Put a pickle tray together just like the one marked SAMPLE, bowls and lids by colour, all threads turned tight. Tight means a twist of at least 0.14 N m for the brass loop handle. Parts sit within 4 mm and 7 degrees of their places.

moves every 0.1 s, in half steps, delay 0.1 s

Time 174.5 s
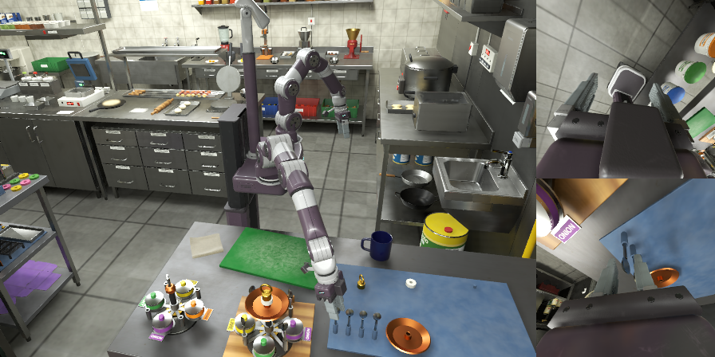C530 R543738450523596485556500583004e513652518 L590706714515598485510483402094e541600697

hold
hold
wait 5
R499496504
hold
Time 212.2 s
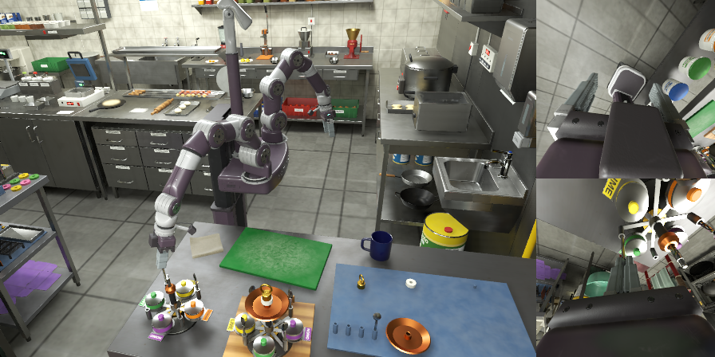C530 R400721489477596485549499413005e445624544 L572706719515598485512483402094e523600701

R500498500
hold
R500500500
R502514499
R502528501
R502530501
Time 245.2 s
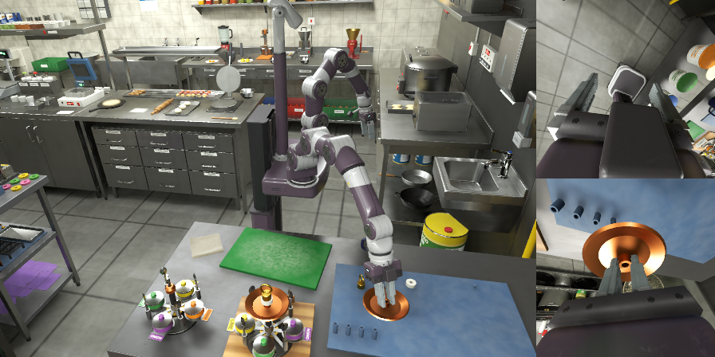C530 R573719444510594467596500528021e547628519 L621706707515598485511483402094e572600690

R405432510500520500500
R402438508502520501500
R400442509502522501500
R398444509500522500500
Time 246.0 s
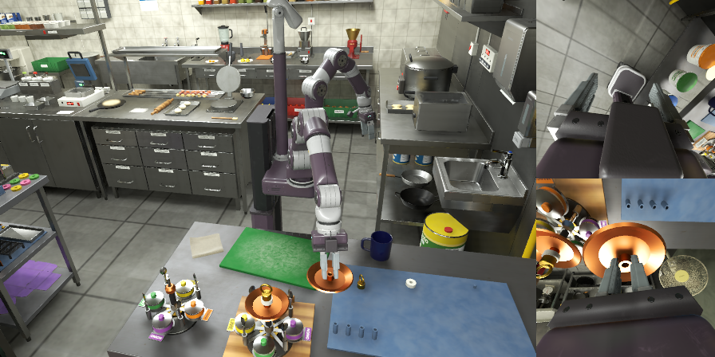C530 R530696448499594466600500496021e527611530 L621706707515598485511483402094e572600690

R392462509500526500500
R388464510500526500500
R388466510501526502500
R388470510501526502500
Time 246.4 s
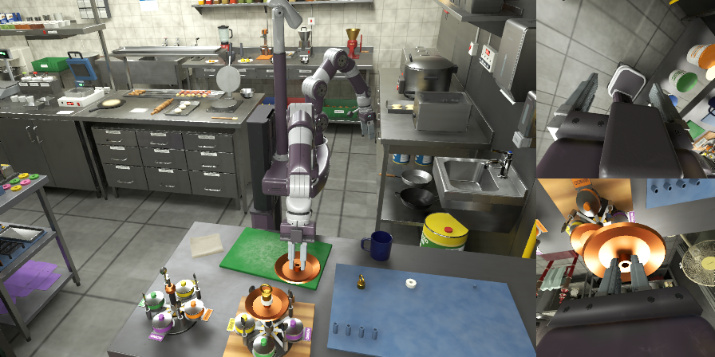C530 R507689450493594467597500478021e519608533 L621706707515598485511483402094e572600690

R386476511501526502500
R386476509498526501500
R386480509498528501500
R386486511501526502500
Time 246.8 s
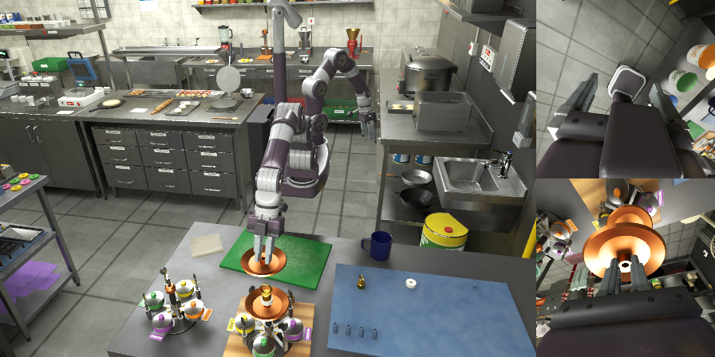C530 R483684452487594469591499459021e510609533 L621706707515598485511483402094e572600690

R386490511501526502500
R386496511499524502500
R386502511499524502500
R388510510500522500500
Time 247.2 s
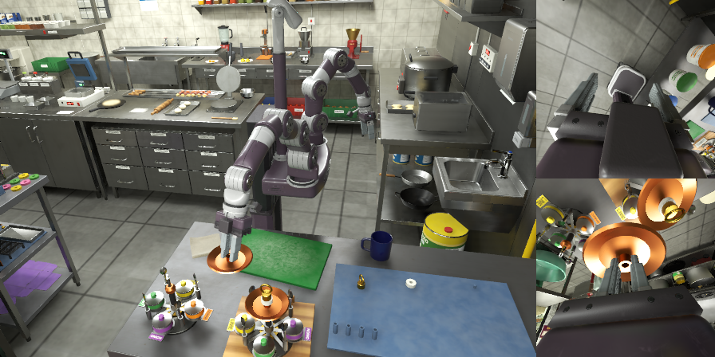C530 R459684454481594472583500444021e500614531 L621706707515598485511483402094e572600690

R390524510500520500500
R398538509499518502500
R419550509499514502500
R442556509499510502500
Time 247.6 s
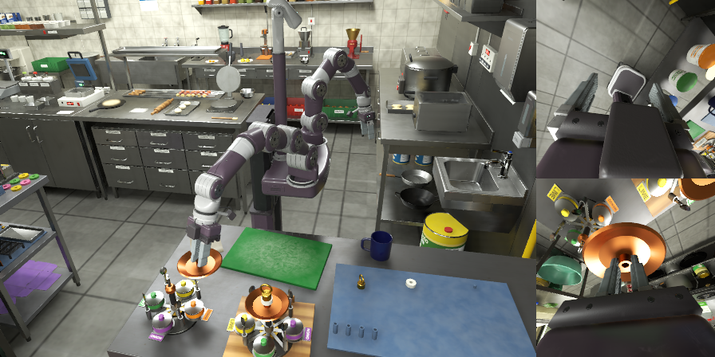C530 R438692456478594475575500433021e488625528 L620706707515598485511483402094e572600690

R468550505499508502500
R486538502499506502500
R496520501
hold
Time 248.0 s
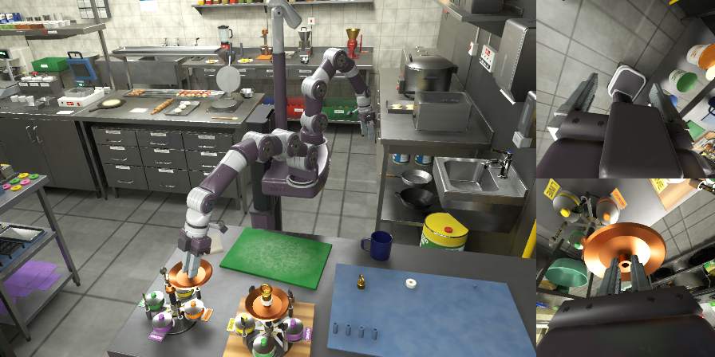C530 R433701456476594476572500430021e485630526 L620706707515598485511483402094e572600690

R503496503500500500500
hold
B499500500
B491500500
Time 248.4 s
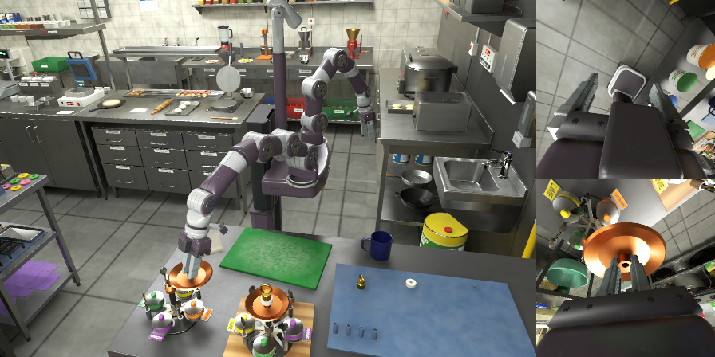C530 R433701457476594476572500430021e485630526 L620706707515598485511483402094e572600690

B478500500
B463500500
B453500500
B449500500
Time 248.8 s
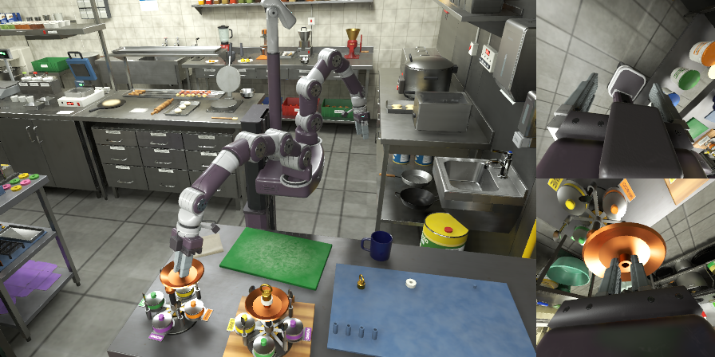C530 R420701460476594476572501430021e471630529 L607707710515598485511483402094e557600693

B452501499
B460501499
B474500500
hold
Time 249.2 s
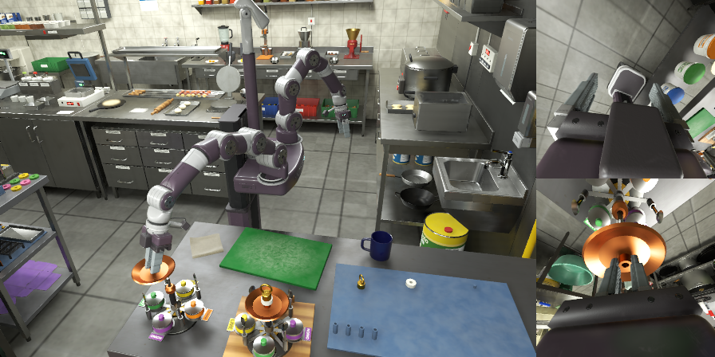C530 R401701464476594475572500430021e455630534 L589706715516598485511483402094e542600698

hold
hold
hold
hold
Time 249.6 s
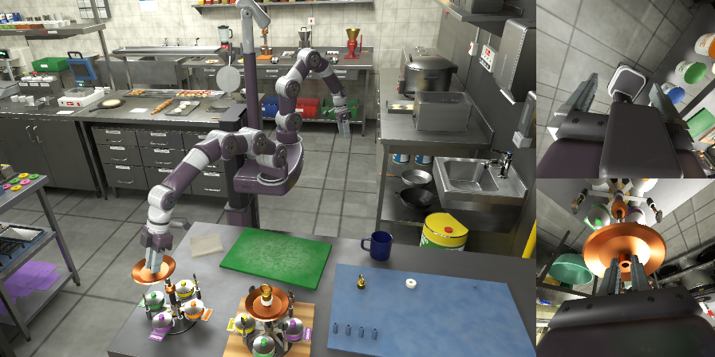C530 R404701464476594476572501430021e455630533 L591707714515598485511484402094e541600698

hold
hold
hold
hold
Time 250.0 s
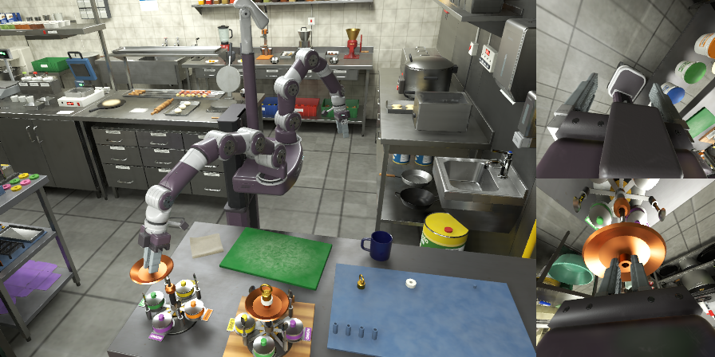C530 R402701464476594476572500430021e454630533 L590706715515598485511483402094e541600698

hold
R513496496
R528496488
R549492475500498500500
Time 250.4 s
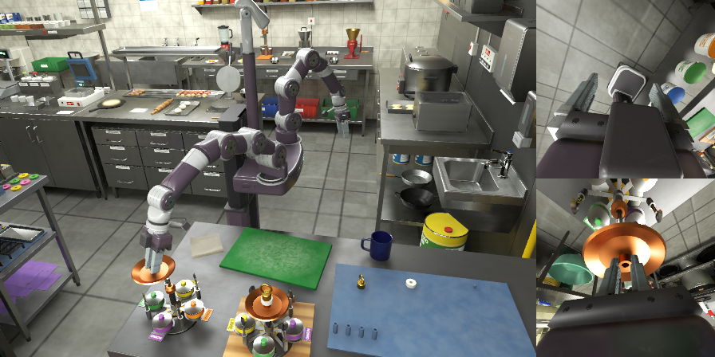C530 R405701462476594476572500430021e456630533 L590706715515598485511483402094e541600698

R566492468
R571502464
R567516465
R551526474
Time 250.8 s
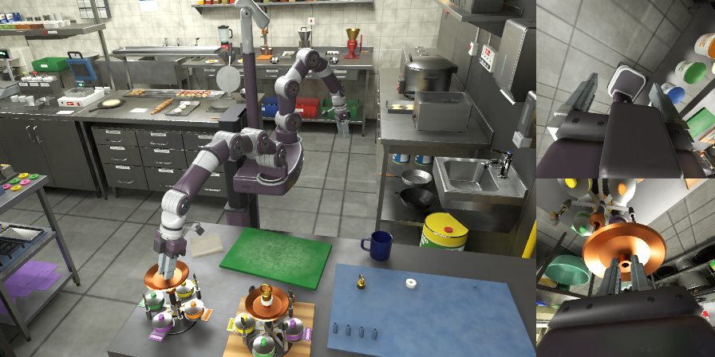C530 R419702455476594476572501431021e463630528 L590706715515598485511483402094e541600698

R533526486
R515514495
R504502501499502498500
hold
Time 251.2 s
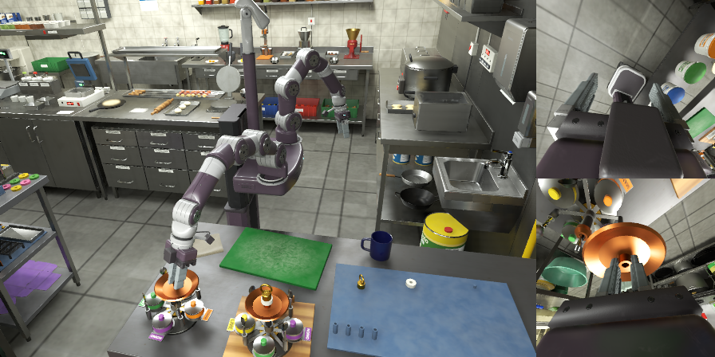C530 R423707452476594476572500430021e464632527 L590706715515598485511483402094e541600698

hold
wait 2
R503498503
hold
hold
